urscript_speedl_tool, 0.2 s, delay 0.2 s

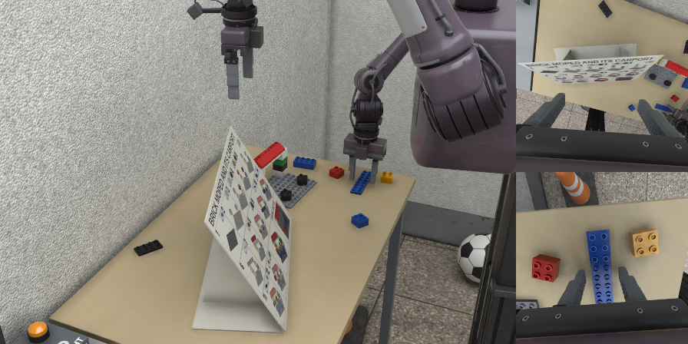R 285 880 1553, 0 100 0, 91 0 -41, 49. L -41 456 1202, 0 100 0, 22 0 98, 110. Base. Camera 902, -1 48 87, 100 1 0

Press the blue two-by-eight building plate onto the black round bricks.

speedl(in_tool([-0.001, -0.001, 0.005, 0.00, 0.00, 0.00]), a=5) # right
rq_move(141) # right
speedl(in_tool([-0.002, 0.000, -0.001, 0.00, 0.00, 0.00]), a=5) # left
rq_move(0) # left
set_base([0.000, 0.000, 0.00])
